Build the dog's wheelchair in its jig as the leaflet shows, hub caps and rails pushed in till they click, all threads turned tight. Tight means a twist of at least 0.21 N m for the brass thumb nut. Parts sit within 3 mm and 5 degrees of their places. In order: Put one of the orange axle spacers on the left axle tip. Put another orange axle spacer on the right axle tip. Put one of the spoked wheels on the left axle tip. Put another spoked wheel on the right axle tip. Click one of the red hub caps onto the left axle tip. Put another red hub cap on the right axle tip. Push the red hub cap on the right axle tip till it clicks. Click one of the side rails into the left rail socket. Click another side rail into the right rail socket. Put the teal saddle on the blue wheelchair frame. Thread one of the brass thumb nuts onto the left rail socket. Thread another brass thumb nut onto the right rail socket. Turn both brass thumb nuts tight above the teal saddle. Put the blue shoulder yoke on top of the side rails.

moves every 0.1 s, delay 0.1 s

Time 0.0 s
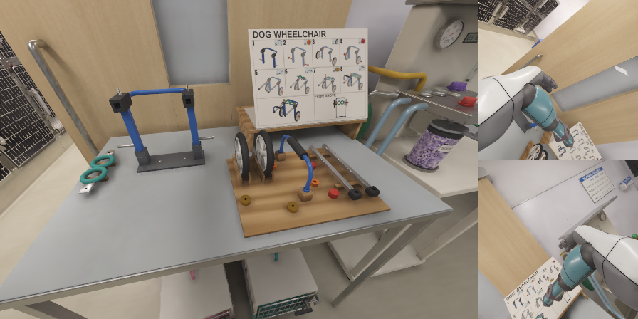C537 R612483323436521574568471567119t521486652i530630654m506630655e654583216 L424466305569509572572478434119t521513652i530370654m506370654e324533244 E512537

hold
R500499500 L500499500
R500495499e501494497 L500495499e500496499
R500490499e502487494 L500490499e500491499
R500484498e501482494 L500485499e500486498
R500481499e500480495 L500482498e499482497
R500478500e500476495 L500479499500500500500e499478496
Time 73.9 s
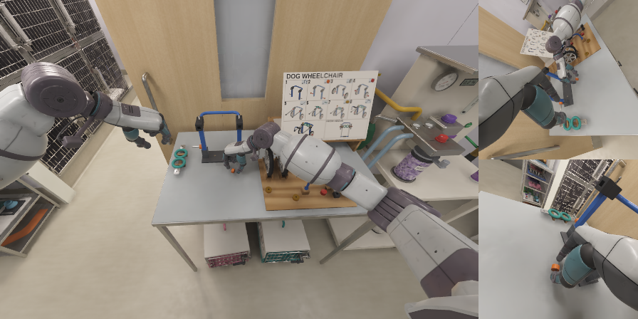C547 R489652381491599495412494548016t521532653i523584655m508554592e605611303 L428592354487594531408500461016t522468653i523416655m509446593e336578255 E497547

R503488498498519506500
R505495497498527508500
R505499497498531510500
R505502497497533511500
R504502497497533511500
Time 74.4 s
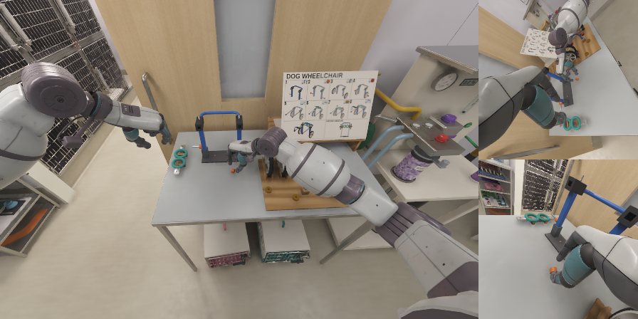C547 R490649380476597498440487579016t521532653i523584655m508554593e609617294 L428592354487594531408500461016t522468653i523416655m509446593e336578255 E497547

R504503496498533510500
R504503496498534510500
R503502496497534510500
R503502496497533510500
R503503496497533510500
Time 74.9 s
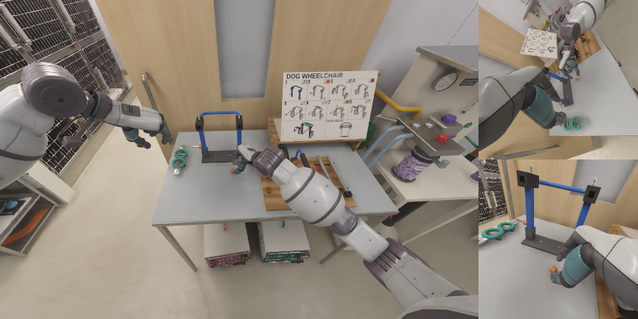C547 R492650379459591512498486599016t521532653i523584655m508554593e602635276 L428592354487594531408500461016t522468653i523416655m509446593e336578255 E497547

R502503496497531509500
R501503496497526507500
R501501497498520505500e470516486
R501502498499515503500
R500502499499509502500
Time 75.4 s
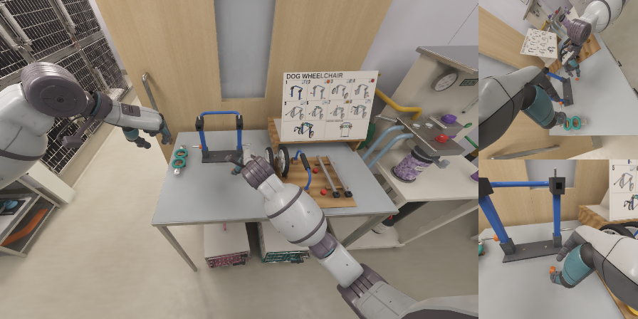C547 R493650378455585527544495590016t521532653i523584655m508554593e583649263 L428592354487594531408500461016t522468653i523416655m509446593e336578255 E497547

hold
hold
hold
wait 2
R498503501500496500500
R496507503500492500500
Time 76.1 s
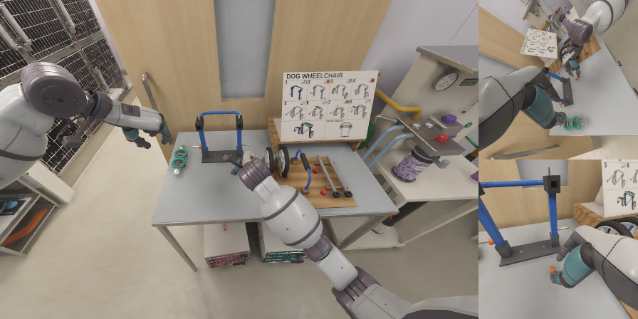C547 R493650378455585529548496587016t521532653i523584655m508554593e579651261 L428592354487594531408500461016t522468653i523416655m509446593e336578255 E497547

R495510504500490500500
R494511504500491500500
R495511503
R496510502
R497506500
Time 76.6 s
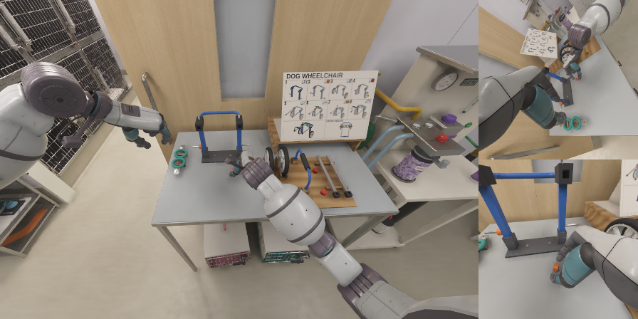C547 R490655379452585523536496593016t521532653i523584655m508554593e583649263 L428592354486594531408500461016t522468653i523416655m509446593e336578255 E497547

hold
hold
hold
Rt499501500i500497500
R500501501t499505500i501494500
Rt500508500i501494500e504498501
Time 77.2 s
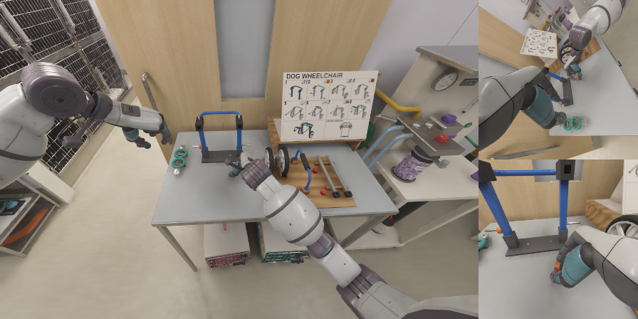C547 R490656380452585522536496593015t522533653i523583655m508554593e583649262 L428592354487594531408500461016t522468653i523416655m509446593e336578255 E497547

Rt500510500i501494500
Rt499504500i500494500
Ri500496499
Rt499506498i501491497m500500498
Rt500512496i502486495m500499496
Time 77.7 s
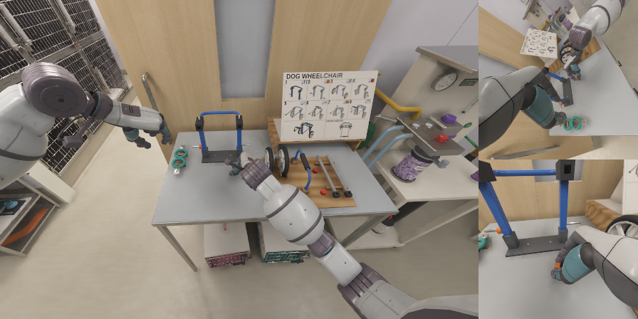C547 R490657380452585523536496593005t522540654i523577656m508554593e583649263 L428593354487594531408500461016t522468653i523416655m509446593e336578255 E497547

Rt500514495i502485495
R501499500t500516495i502485495m500500496
R504494498m500500496
R507487497t501510497i502490497m500500496
R510478497500498500500t502506499i501493499m500500496
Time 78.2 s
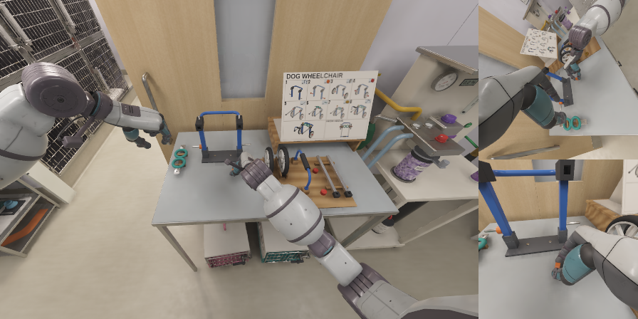C547 R490656380452585523536496593004t521540653i524575655m508554587e584649263 L428593354487594531408500461016t522468653i523416655m509446593e336578255 E497547

R513470499499496500500m500500496
R517462509497492500500t502508498i501492498m500500496
R522459521496488501500m500500497e528473536
R530466535495486501500t501510497i501491497m500501497e532466540
R536478545495485501500t501511497i501490497e530465538
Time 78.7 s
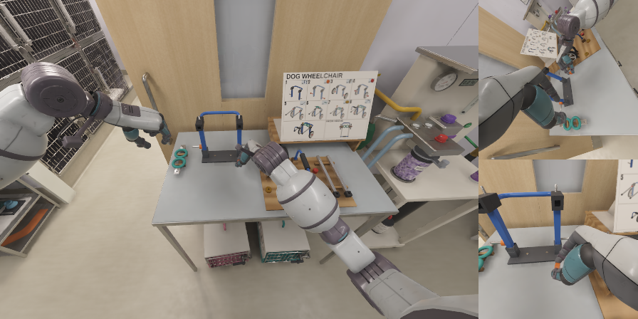C547 R498640382450585515526498596005t522540653i524575655m509554581e593642272 L428592354487594531408500461016t522468653i523416655m509446593e336578255 E497547

R537485549495485501500t502513496i502488496m500502499e524465535
R536492547495486501500t502514496i502487496m500501499
R527505538496489502500t502516495i502485495
R518520527497492501500
R508524517499495501500
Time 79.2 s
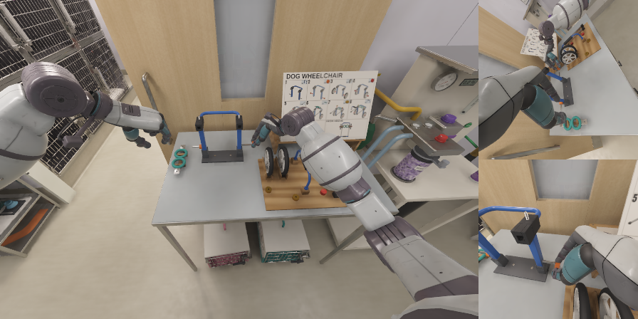C547 R514634404448585495502507600005t522540653i524575655m509556579e603626289 L428592354486594531408500461016t522468653i523416655m509446593e336578255 E497547

R503516512t502515496
R501509505500500500500
Rt502510497i502490497
Rt501507498i501494498
hold
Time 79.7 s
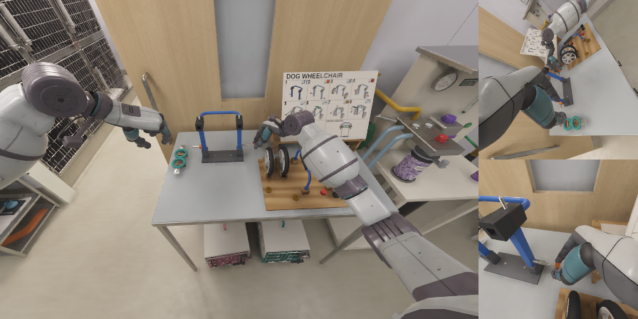C547 R517641409447585491497509600005t522540653i524575655m509556579e602625291 L428592354487594531408500461016t522468653i523416655m509446593e336578255 E497547

hold
hold
hold
R497500500
R494500500500501499500
R492500500500502498500
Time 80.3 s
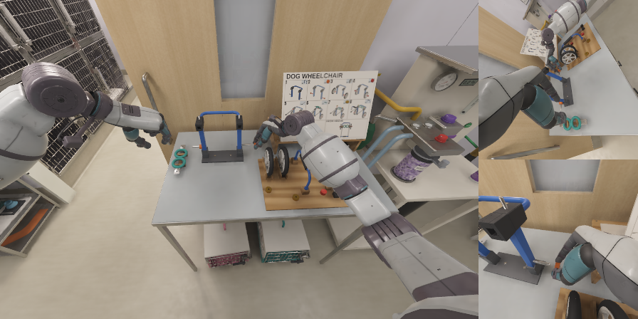C547 R516641409448585491497509600005t522540653i524576655m509556579e601626291 L428593354487594531408500461016t522468653i523416655m509446593e336578255 E497547

R492500500
R495500500
hold
R500500500
hold
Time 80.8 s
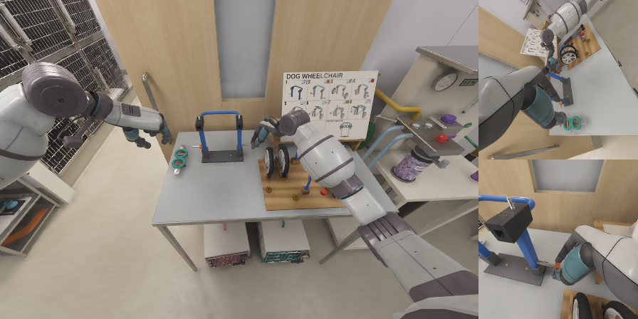C547 R514641409449586492499509600005t522540653i524576655m509556579e600626292 L428593354487594531408500461016t522468653i523416655m509446593e336578255 E497547

hold
hold
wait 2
R500499500500501501500
R500498500
R500498500500500501500
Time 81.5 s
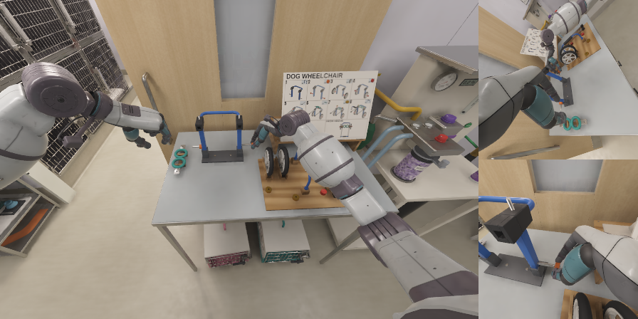C547 R513641409448585493500509600005t522540653i524576655m509556579e600626291 L428593354487594531408500461016t522468653i523416655m509446593e336578255 E497547

R499498500t502507498
hold
R498500500
hold
R498500500
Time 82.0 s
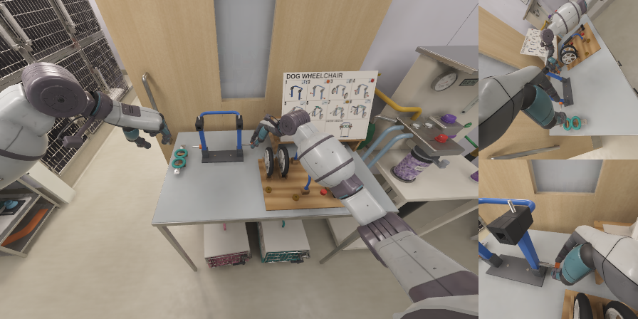C547 R513640409448585492500509600005t523540653i524576655m509556579e599626291 L428593354487594531408500461016t522468653i523416655m509446593e336578255 E497547

hold
R498500500
R498500500
R497500500
R497500500
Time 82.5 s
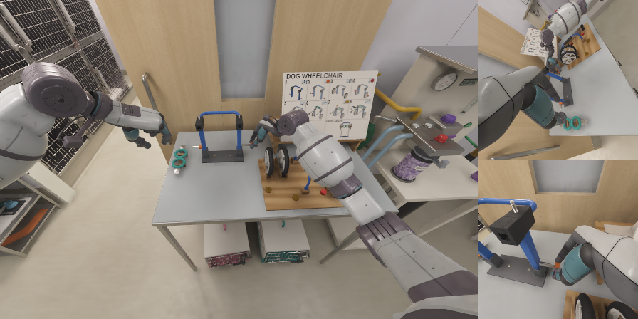C547 R512640409448585492500509600006t523540653i524576655m509556579e599626292 L428593354487594531408500461016t522468653i523416655m509446593e336578255 E497547

R497500500
hold
hold
hold
R499500500
R497500500
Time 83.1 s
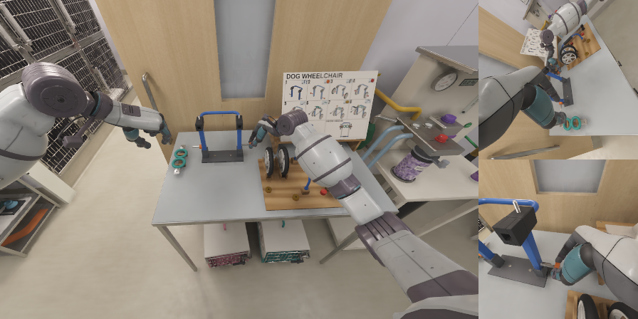C547 R511640409448585492500509600006t523540653i524576655m509556579e598626292 L428593354487594531408500461016t522468653i523416655m509446593e336578255 E497547

R495500500
R495500500
R495500500
R495500500
R495500500
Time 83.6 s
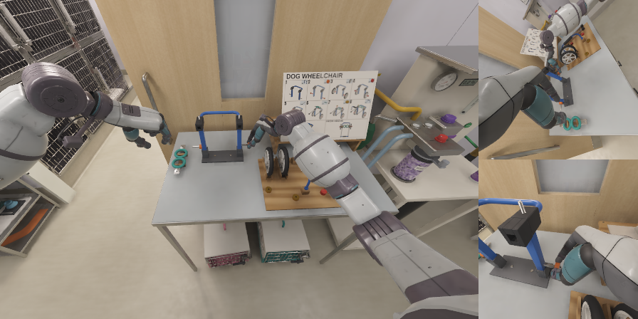C547 R509640409448585492500509600006t523540653i524576655m509556579e597627293 L428593354487594531408500461016t522468653i523416655m509446593e336578255 E497547

R494500500
R494500500
R494500500
R494500500
R494500500
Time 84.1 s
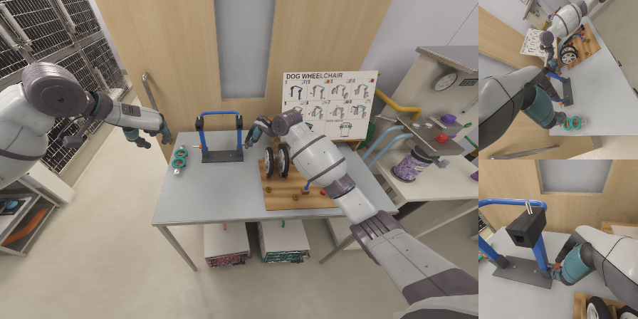C547 R506640408448585492500509600006t523540653i524576655m509556579e595627293 L428593354487594531408500461016t522468653i523416655m509446593e336578255 E497547

R495500500
R495500500
R495500500
R495500500
R495500500
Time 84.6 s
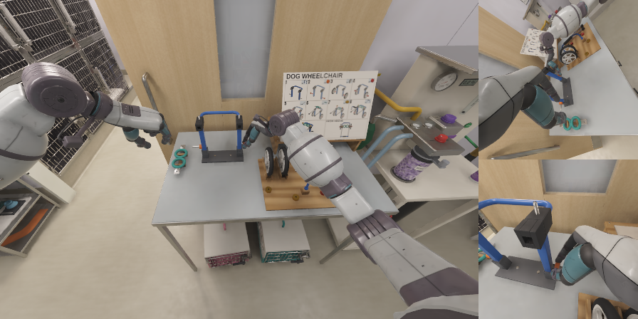C547 R503640408448585492500509600006t523540653i524576655m509556579e593627294 L428593354487594531408500461016t522468653i523416655m509446593e336578255 E497547

R494500500
hold
R498500500
hold
hold
hold
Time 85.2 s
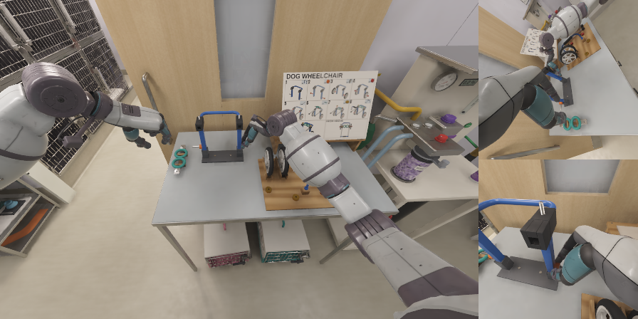C547 R501640408448585492500509600006t523540653i524576655m509556579e592628294 L428593354487594531408500461016t522468653i523416655m509446593e336578255 E497547

Lt499503501i500495501m500500503
Lt499515503i502483503m499500519
Lt499531502i505469502m498479546
Lt500538498i508463498m499445554
Lt501531496i507473497m501433540
Li506485496
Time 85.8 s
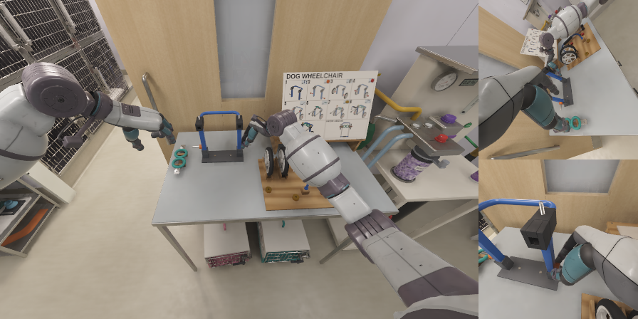C547 R501640408448585492500509600006t523540653i524576655m509556579e592628294 L428593354487594531408500461071t521496655i527385657m507426640e336578255 E497547

Lm502472501
hold
Rt500506499i501494499 Lt500499500i501499499m500498498
Rt500502500i500498500 L505502500t500496501i501502499m500507499
Rt500499500i500500499 L513504501501501500500t500493501i501504499m500510500
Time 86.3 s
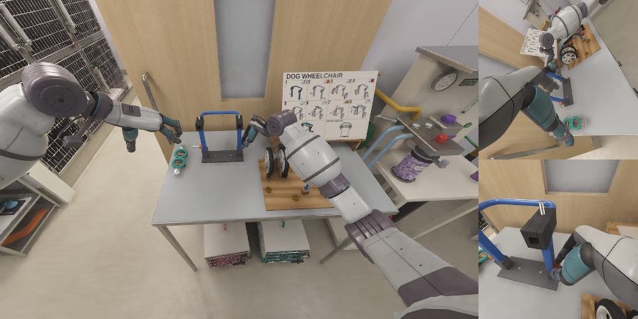C547 R501640408448585492500509600006t523540653i524576655m509556579e592628294 L428593354487594531408500461119t522513652i533376655m509372654e336578255 E497547

Ri500501500 L524507501503503501500t500491501i500507499m500511501
L533509501504504501500t499489501i500508500m500511501
Rt501499500i500501500 L543512501505504501500t499489500i500510500m500511500
Rt501498500i500502500 L550514502505505501500t500489500i500511500m500511500
Rt500494500i499506500m500500502 L556516502506506501500t500490500i500510500m500511500
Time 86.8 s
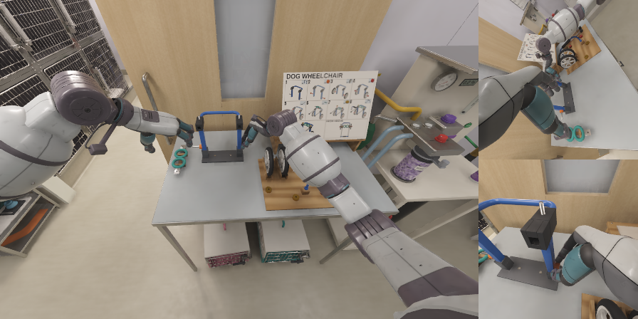C547 R501640408448585492500509600008t523538653i524578655m509556578e592628294 L441596355487592537406501465091t521500654i534387655m509389655e342585263 E497547

Rt499495500m500499506 L558517502506506501500t500490500i500510500m500511500
R506499500m500500507 L558517502507506501500t500490500i500510500m500511500
R515498501t499499500m500499505 L558516502507506501500t500490500i500511500m500511500
R523488502502497499500m500500503 L558516502507506501500t500490500i500511500m500511500
R528476503504493497500m500500503 L558517502507506502500t500490500i500511500m500506500
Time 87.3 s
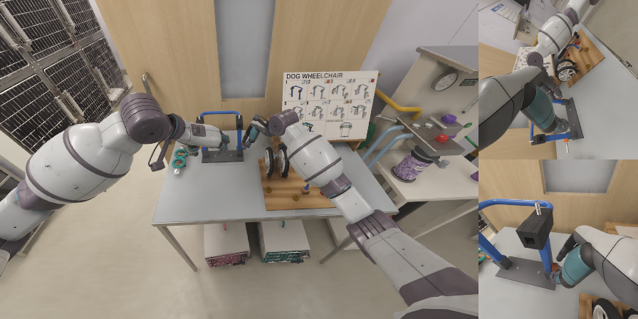C547 R504640408448585492500509600016t522533653i523584655m509555585e594627294 L471605357489587547403502475058t521484653i534403655m509407655e360600280 E497547

R536464501506489494500 L558517502506506501500t500490500i500506500m500505500
R542460495507486492500m500500503 L558518502506506501500t500490500i500506500m500504500
R547464483507485492500m500500503 L558518502507506501500t500499499i500503499m500503499
R550470473507485492500 L557517502507506501500t500500499i500502500m500501500
R551475466507485492500m500500503e552477475 L556517501506506501500t500498500i500501500m500501500
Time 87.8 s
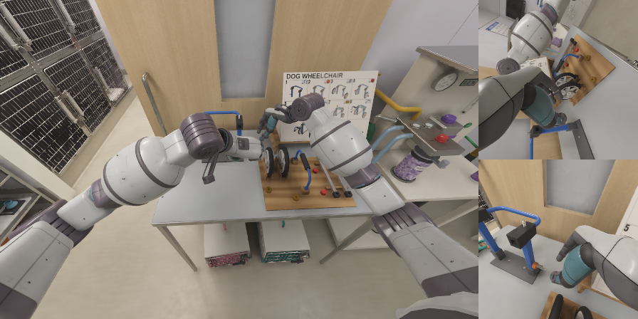C547 R523624406459591493481499598017t522532653i523584655m509554589e610617294 L501614359492581558401501485034t521470653i534416655m509416654e383612292 E497547

R551476465507485492500 L554517502506505501500t500497500m500501500
R551477465507485492500m500500502 L545518505505505501500t501491499i500504499m500504499
R551477466507485492500 L534518508504504501500t500499500i500501500m501500500
R551477465507485492500 L519517510503502500500t500499500i500501500m500501500
R550478465507485492500 L507514510t499502501i500498501m500498501
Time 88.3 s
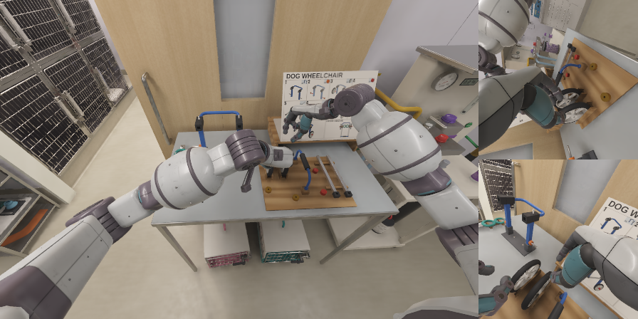C547 R550611389475597498455490589016t522532653i523584655m509554592e635604278 L527623362496575566400499494027t522466652i533418654m509418654e402619299 E497547

R551477464507485491500 L500508507i500499500
R551477465506485491500 Lm500499500
R550478466506486492500 L499501500
R548480467506487493500
R544483470505488493500e525458458
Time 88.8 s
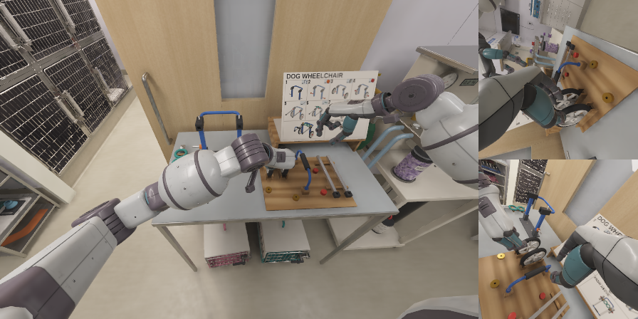C547 R578600371490599508432488573016t522532653i523584655m509554593e656584257 L529626365496575567400500494030t521468653i534417655m509417654e404620298 E497547

R536486474504489494500e516471466
R531489477504490494500e505498474
R531493477504490494500e494531480
R538495471504489493500e486550479
R545498464505488492500e485547473
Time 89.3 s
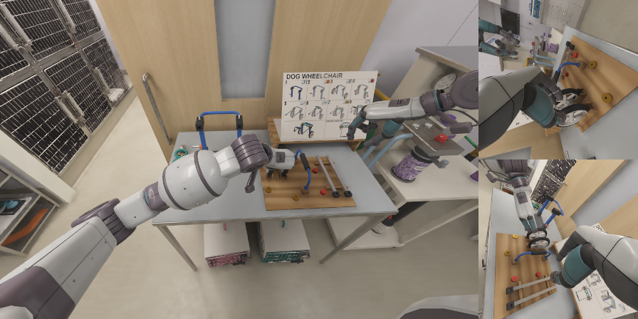C547 R597592358499599517418489557016t522532653i523584655m509554593e662579240 L529627365496575567400500495030t521468653i534417655m509417654e404620298 E497547

R547502458506487491500
R546509456506487491500
R540513461505488492500
R532514468504490493500
R522513477502493495500
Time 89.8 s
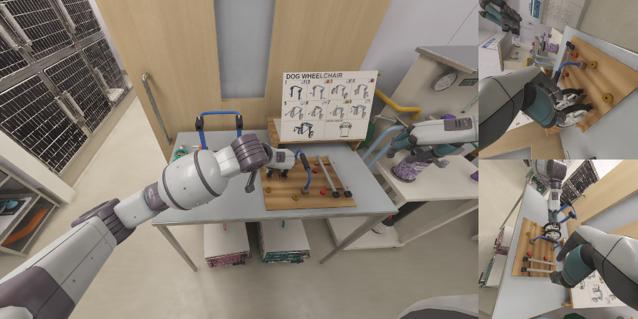C547 R620594339507595530407495536016t522532653i523584655m509554593e654600223 L529627365496574567400500495030t521468653i534417655m509417654e404620299 E497547

R515510485500496497500
R508506492499499498500
hold
hold
hold
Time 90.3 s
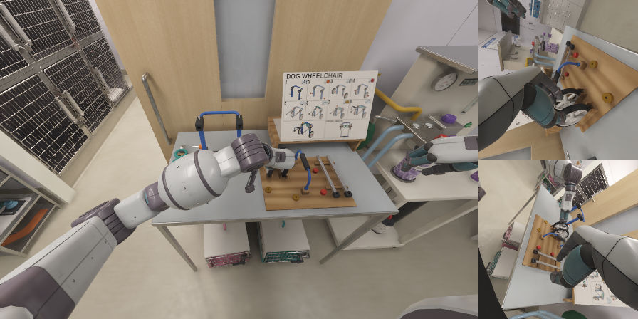C547 R627598332509594533404499529016t522532653i523584655m509554593e651605217 L529627365496574567400500494030t521468653i534417655m509417654e404620298 E497547

hold
hold
Rt499497501i500505501m500500503
Rt499485502i502518502m499500519
Rt499469502i505531502m498522546
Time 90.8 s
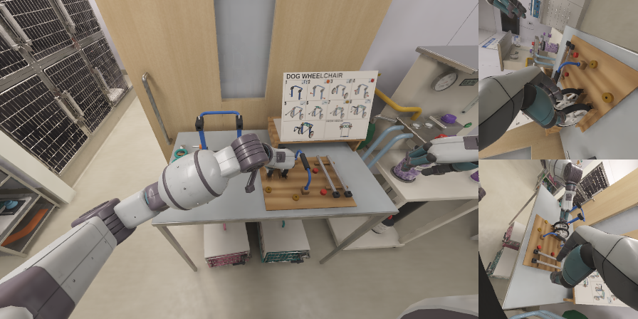C547 R627598332510594533404500530018t522532653i523585655m509554593e651605217 L529627365496574567400500494030t521468653i534417655m509417654e404620298 E497547

Rt500462498i509537498m498557555
Rt501469496i507527496m501572539
Ri506514497m502548514
Rm502526501
hold
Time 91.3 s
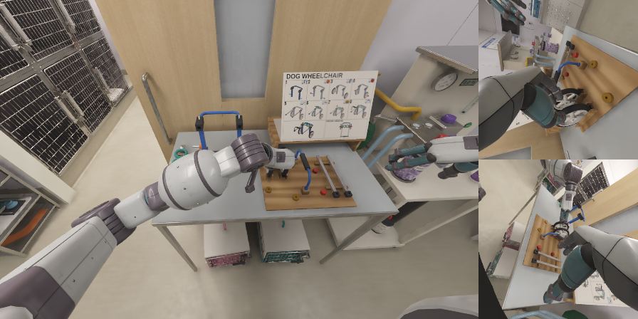C547 R627598332510594533404500530116t521489652i532628654m508621655e651605217 L529627365496574567400500494030t521468653i534417655m509417654e404620298 E497547

hold
hold
Rt500508502i500494501m500497500 L499505504
Rt500512502i500490501m500494500 L498510508
Rt500514501i500489501m500491500 L497514512
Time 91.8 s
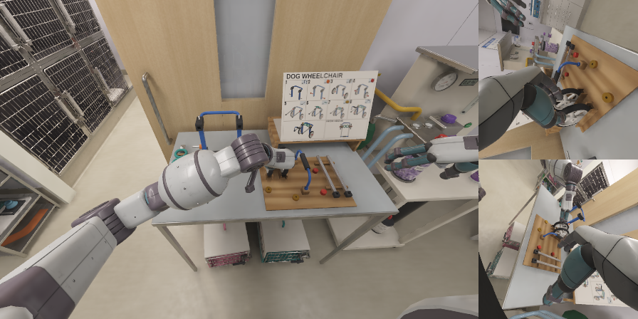C547 R627598332510594533404500530119t522488652i534628654m509630655e651605217 L529627365496574567400500494030t521468653i534417655m509417654e404620298 E497547

Rt500512500i500490500m500490500 L498514512
Rt500509500i500490500m500489500 L499512511
Rt500509500i500489500m500489500 L500508507
Rt500510500i500489500m501489500 L500504504
Rt500511500i500489500m501489500
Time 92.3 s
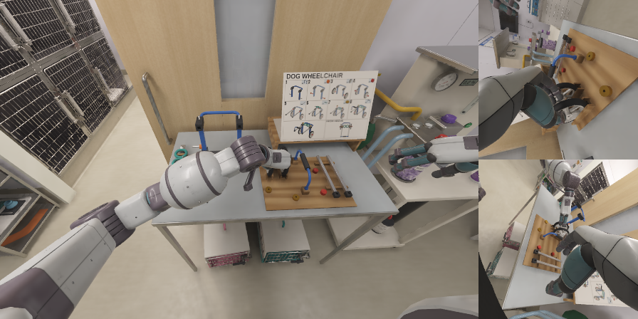C547 R627598332510594533404500530085t522507654i533610655m509614655e651605217 L528634371496575567400500494030t521468653i534417655m509417654e403621297 E497547

Rt500510500i500490500m500489500
Rt500509500i500490500m500489500
Rt500508500i500489500m500489500
Rt500508500i500489500m500489500
Rt500509500i500495500m500489500
